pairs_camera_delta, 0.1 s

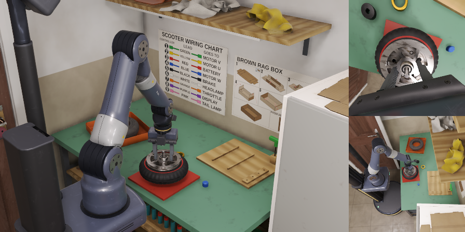R -43 161 1775, 1 89 46, 99 7 -16, 53. Base. Camera 1060, -1 -89 -45

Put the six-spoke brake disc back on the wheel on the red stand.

position x=+0 y=+2 z=+1 grip=-10 | base forward=+0 left=+0 turn_left=+0.0
